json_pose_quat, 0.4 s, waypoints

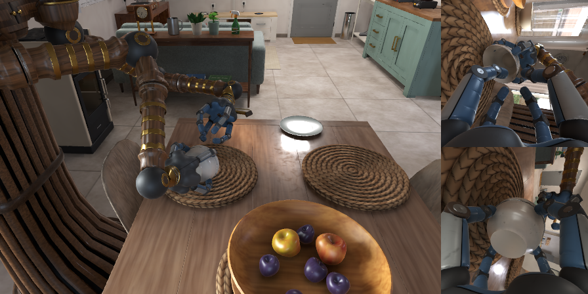R 583 -17 881, 24 87 -44, 76 11 64, 110, tips 0 -62 178, 66 0 178, 0 67 178, -65 0 178. L 614 96 941, -26 -94 -21, 64 -33 69, 44, tips 0 32 179, 31 0 179, 0 -31 179, -31 0 179. Camera 746 -826 1484, -8 84 -54, 100 9 -2
{"right": {"position": [0.583, -0.017, 0.881], "rotation": [0.133, -0.425, -0.734, -0.513], "gripper": 0.110, "thumb": [0.000, -0.062, 0.178], "index": [0.066, 0.000, 0.178], "middle": [0.000, 0.067, 0.178], "ring": [-0.065, 0.000, 0.178]}, "left": {"position": [0.614, 0.096, 0.941], "rotation": [0.545, 0.751, 0.199, -0.315], "gripper": 0.044, "thumb": [0.000, 0.032, 0.179], "index": [0.031, 0.000, 0.179], "middle": [0.000, -0.031, 0.179], "ring": [-0.031, 0.000, 0.179]}}

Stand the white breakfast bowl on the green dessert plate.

{"right": {"position": [0.581, -0.021, 0.881], "rotation": [0.142, -0.416, -0.725, -0.530], "gripper": 0.095, "thumb": [0.000, -0.028, 0.167], "index": [0.017, -0.001, 0.162], "middle": [0.000, 0.019, 0.162], "ring": [-0.017, 0.000, 0.161]}, "left": {"position": [0.609, 0.082, 0.939], "rotation": [0.545, 0.751, 0.200, -0.314], "index": [0.032, 0.000, 0.178], "middle": [0.000, -0.032, 0.178], "ring": [-0.032, 0.000, 0.178]}}
